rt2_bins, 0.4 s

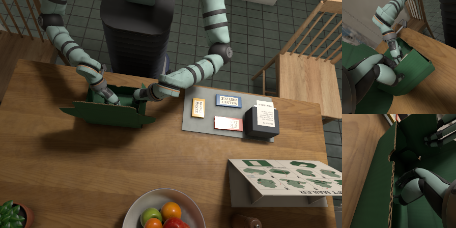R 493 -42 18, 23 -5 -97, 48 87 7, 30, tips 13 18 104, 18 61 105, 4 61 105. L 490 91 123, 0 9 -100, -4 100 9, 0, tips 14 -39 101, 17 -47 104, 3 -48 104. Base. Camera 849 133 977, -35 8 -93, -11 99 12

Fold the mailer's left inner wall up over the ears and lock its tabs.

0 128 128 128 128 128 128 156 128 128 128 128 128 128 128 128 128 128 145 125 106 127 128 254 126 144 137 128 114 136 128 121 132 128 128 128
